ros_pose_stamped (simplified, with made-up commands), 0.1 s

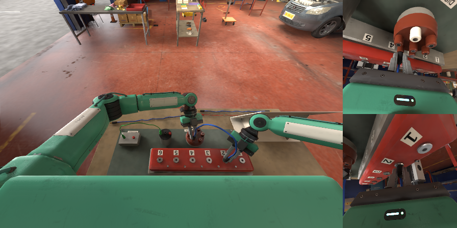R 290 -271 154, -46 46 -76, -70 -71 0, 14. L 413 -125 128, -62 -17 -76, 26 -97 0, 14. Base. Head 0 53. Camera 130 -3 708, 60 0 -80, 0 -100 0
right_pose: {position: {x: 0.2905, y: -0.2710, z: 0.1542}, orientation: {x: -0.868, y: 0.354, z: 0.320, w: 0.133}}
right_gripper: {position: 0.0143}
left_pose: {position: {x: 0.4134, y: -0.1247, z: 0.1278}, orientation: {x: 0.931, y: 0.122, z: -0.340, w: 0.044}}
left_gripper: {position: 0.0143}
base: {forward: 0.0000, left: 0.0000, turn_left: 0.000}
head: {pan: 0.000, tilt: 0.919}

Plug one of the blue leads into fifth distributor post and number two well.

right_pose: {position: {x: 0.2909, y: -0.2711, z: 0.1551}, orientation: {x: -0.869, y: 0.356, z: 0.319, w: 0.130}}
right_gripper: {position: 0.0243}
left_pose: {position: {x: 0.4148, y: -0.1250, z: 0.1298}, orientation: {x: 0.933, y: 0.122, z: -0.337, w: 0.044}}
left_gripper: {position: 0.0293}
base: {forward: 0.0001, left: -0.0001, turn_left: 0.000}
